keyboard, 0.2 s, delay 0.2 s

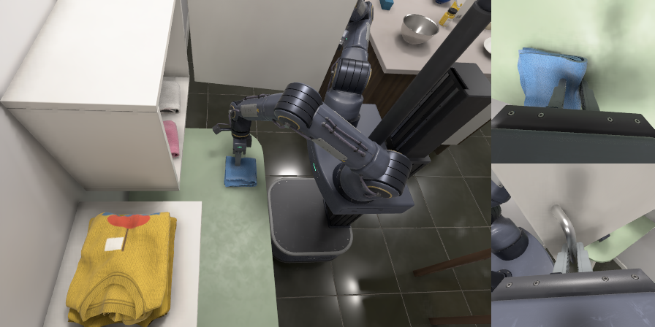R 272 564 735, -40 57 -71, -87 0 49, 12. L 49 914 567, -1 94 -33, 0 33 94, 24. Base. Camera 1735, 8 85 52, 100 -9 0

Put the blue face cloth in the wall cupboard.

R> x12 L> s2 k2 x7
